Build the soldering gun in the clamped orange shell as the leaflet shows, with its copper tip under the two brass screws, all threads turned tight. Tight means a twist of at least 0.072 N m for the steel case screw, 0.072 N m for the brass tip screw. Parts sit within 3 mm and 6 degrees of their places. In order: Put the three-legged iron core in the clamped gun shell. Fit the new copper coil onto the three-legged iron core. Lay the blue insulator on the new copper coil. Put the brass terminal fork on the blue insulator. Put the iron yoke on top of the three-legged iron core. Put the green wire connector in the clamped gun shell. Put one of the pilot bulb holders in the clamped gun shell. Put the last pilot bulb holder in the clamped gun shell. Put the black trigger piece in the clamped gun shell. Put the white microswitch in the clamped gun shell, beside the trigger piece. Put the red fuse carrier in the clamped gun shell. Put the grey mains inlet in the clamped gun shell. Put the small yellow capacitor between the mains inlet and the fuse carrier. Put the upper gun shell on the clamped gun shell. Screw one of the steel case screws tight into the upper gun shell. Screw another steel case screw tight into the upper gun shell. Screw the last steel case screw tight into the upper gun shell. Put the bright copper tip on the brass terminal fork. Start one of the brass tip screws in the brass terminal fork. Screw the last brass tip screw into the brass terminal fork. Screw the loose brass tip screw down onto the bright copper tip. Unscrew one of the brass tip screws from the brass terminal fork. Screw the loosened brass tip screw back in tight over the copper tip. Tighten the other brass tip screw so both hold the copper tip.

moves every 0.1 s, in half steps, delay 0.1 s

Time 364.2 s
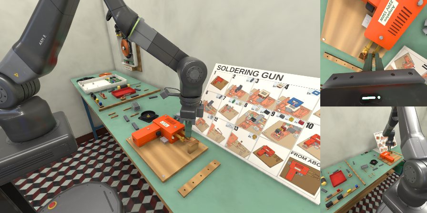C528 R523591357500600500541500591008e458467369

R497498500500608500500
R497498500500610500500
R497498500500610500500
R497498500500612500500
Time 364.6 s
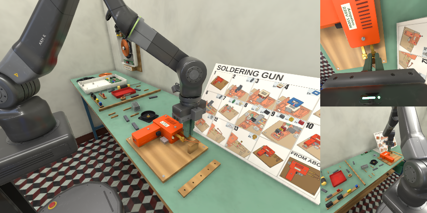C528 R523591357500600500594500534008e458466369

R497498500500612500500
R497498500500610500500
R497498500500610500500
R498498499500612500500
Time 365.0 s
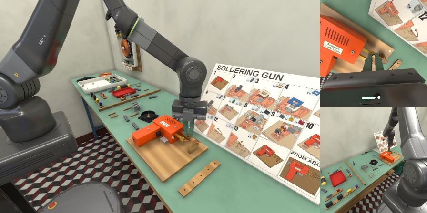C528 R523591357500600500589500455008e458467370

R498498499500612500500
R497498500500610500500
R497498500500610500500
R497498500500612500500
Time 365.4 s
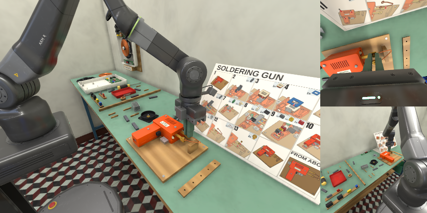C528 R523591357500600500528500404008e458467370

R497498500500612500500
R497498500500610500500
R497498500500610500500
R497498500500612500500
